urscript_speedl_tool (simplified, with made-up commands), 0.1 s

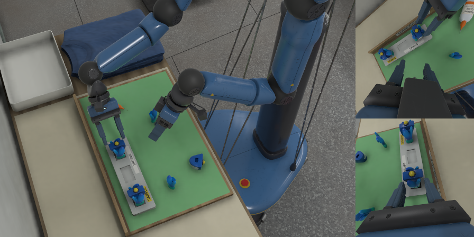R -218 1333 858, 28 76 -59, -92 2 -40, 50. L -71 1241 825, -46 88 -13, 27 28 92, 50. Base. Camera 1403, -1 82 57, 100 1 0

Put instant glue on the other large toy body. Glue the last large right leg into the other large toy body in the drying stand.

right: speedl(in_tool([0.000, 0.000, 0.000, 0.00, 0.00, 0.00]), a=5)
right: rq_move(121)
left: speedl(in_tool([0.000, 0.000, 0.000, 0.00, 0.00, 0.00]), a=5)
left: rq_move(119)
set_base([0.000, 0.000, 0.00])
